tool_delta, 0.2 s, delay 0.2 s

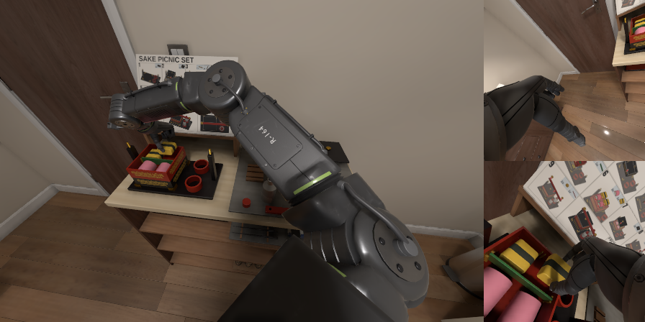R -282 366 487, 8 100 -1, 13 0 99, 28, tips 12 10 105, 13 64 105, 5 38 52, -9 35 47, -18 35 43. L -505 169 -36, 0 100 0, 67 0 -74, 81, tips 13 10 103, 18 -89 104, 3 -90 105, -11 -90 102, -24 -88 86. Base. Head -42 43. Camera 1331, 0 68 73, 100 0 0

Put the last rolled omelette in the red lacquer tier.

R498501500500500500485t500511499i501489498m500500500r500500500l500500500 L500500500500500500500 B500500500 E501500
